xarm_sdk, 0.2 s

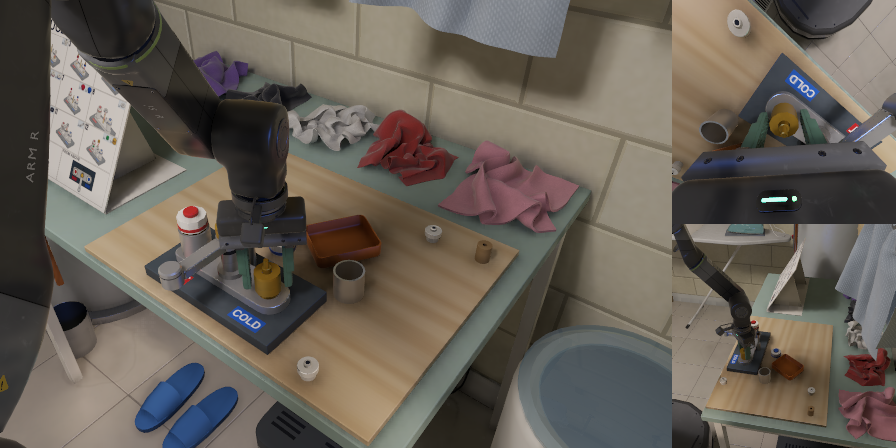R 489 166 77, -1 0 -100, -73 68 0, 46. Base. Camera 119 -284 619, 59 52 -61, 66 -75 1
arm.set_servo_cartesian([488.6, 165.9, 77.3, 179.9, -0.3, -132.7])
arm.set_gripper_position(352)
base.move(0.0, 0.0, 0.0)

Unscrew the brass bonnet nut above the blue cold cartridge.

arm.set_servo_cartesian([488.4, 165.9, 76.8, 179.8, 0.1, -132.7])
arm.set_gripper_position(166)
base.move(0.2, 0.2, 0.0)
